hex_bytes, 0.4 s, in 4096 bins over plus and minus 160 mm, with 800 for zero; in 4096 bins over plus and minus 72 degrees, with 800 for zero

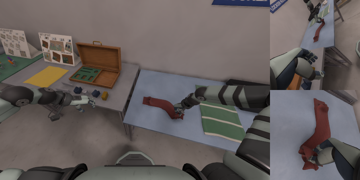R 314 619 285, 18 89 -42, -37 45 81, 2, tips 13 27 105, 17 41 105, 4 40 105, -11 38 102. L -272 471 253, 1 100 0, -86 1 -50, 42, tips 13 -12 104, 18 -67 105, 3 -67 106, -11 -67 102. Base. Head 0 50. Camera 1468, 0 77 64, 100 0 0

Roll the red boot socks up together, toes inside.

81899B7BB9D67FD7F9FFF8008008008008008008008008008008008007FC80280280080080079E800800800800800800800800800800800800800800800800800
